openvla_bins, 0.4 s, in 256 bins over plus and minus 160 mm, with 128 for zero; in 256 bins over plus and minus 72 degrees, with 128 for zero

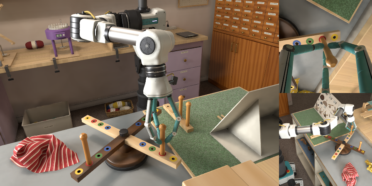R 70 144 674, 11 96 26, 25 23 -94, 10, tips 0 -10 198, 10 7 198, -10 6 198. Base. Camera 588, -6 -89 -46

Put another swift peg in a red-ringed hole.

128 128 128 128 129 128 0 128 119 132 143 136 136 114 135 135 128 128 128
